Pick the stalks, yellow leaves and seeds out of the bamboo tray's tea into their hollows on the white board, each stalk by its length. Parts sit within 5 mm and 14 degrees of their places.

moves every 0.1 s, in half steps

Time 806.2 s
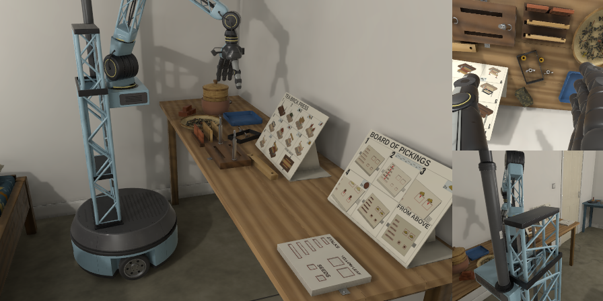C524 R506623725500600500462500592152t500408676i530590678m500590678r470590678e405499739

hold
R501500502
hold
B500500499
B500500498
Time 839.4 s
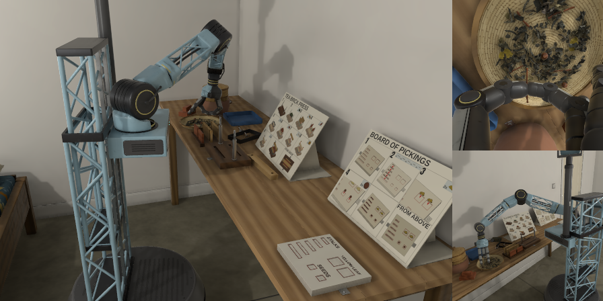C524 R476688801487599502402487518000t500490658i530607671m500506660r470600673e488569696

R498484523500542500500t500499500m500501500
R497492528500550500500
R498498530500550500500t500499500m500502500
R497500528500542500500t500498500
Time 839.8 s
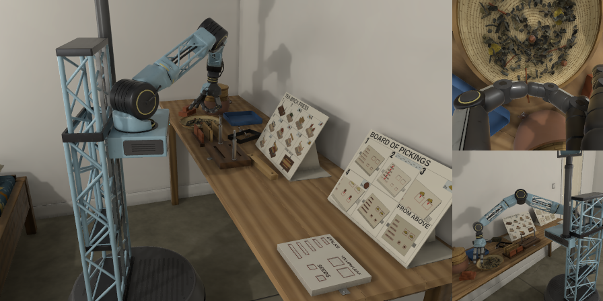C524 R476686806488599505413487548000t500489658i530607671m500507660r470600673e483567699

R498500515500526500500t500497500i500502499m500504500r500503498
R500498506t500495500i500509493m500506500r500513493
Ri500509493r500518489
Rt500498500r500517489
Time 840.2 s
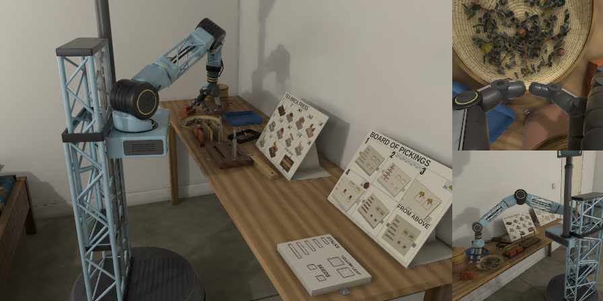C524 R476686809489599507420487558005t500485658i530611668m500513660r470612667e482568700

Ri500507494r500511491
Rr500507494
Ri500515488
hold
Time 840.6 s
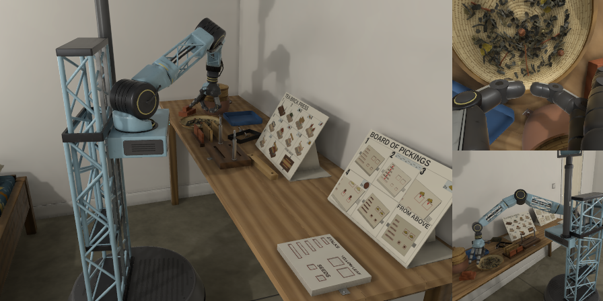C524 R476686809489599507419487558007t500484658i530615665m500514661r470623658e482568700

Rr500501499
Ri500505496
hold
hold
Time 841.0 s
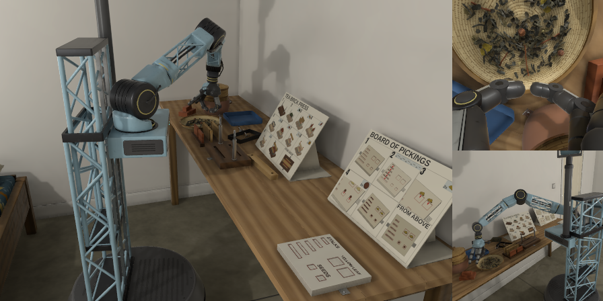C524 R476686809489599507419487558007t500484658i530624657m500514661r470624657e482568700

hold
hold
R490518493499502498500
R482538486499502496500
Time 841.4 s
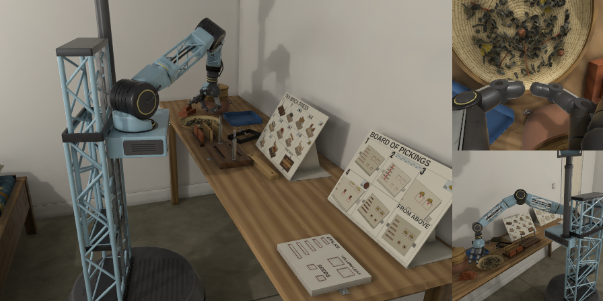C524 R475687808489599507420487558007t500484658i530625657m500514661r470624657e481567700

R479550485497502497500
R489546491
R496536495
R498522499
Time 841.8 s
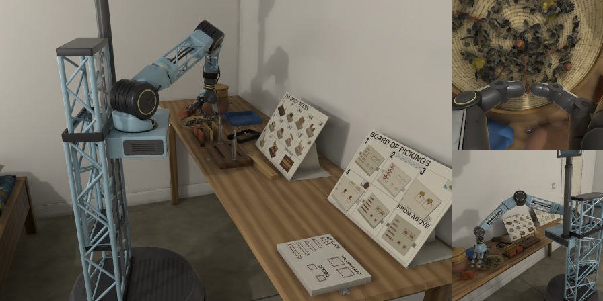C524 R473697806491599505420489559007t500484658i530625657m500514661r470624657e480570702

R498514499
R498512501
R500510500
R500508500e504506499
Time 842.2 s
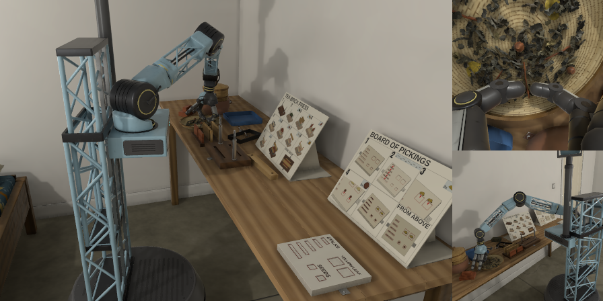C524 R472700806491599505420489559006t500484658i530625657m500514661r470624657e480572703

Re504504499
Rt500499500
hold
hold
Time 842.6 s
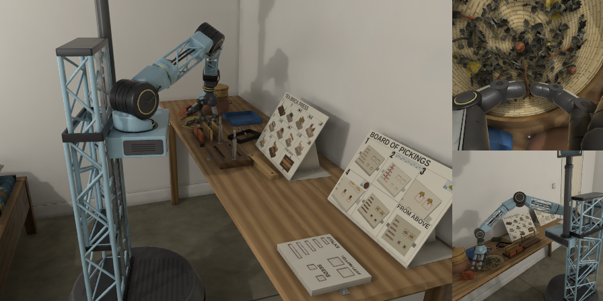C524 R472700806491599506420490559006t500485657i530625657m500514661r470624657e480573703

hold
Rt500498502
hold
hold
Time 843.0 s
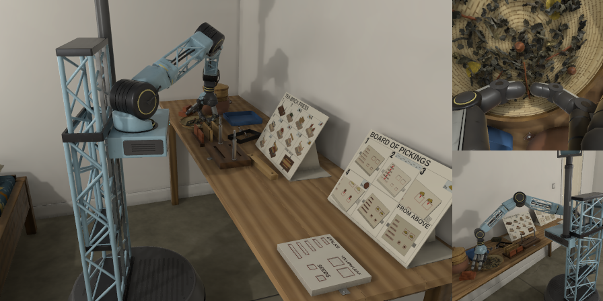C524 R472700806491599506420489559006t500484657i530625657m500514661r470624657e480573703

hold
hold
Rt500498502
hold
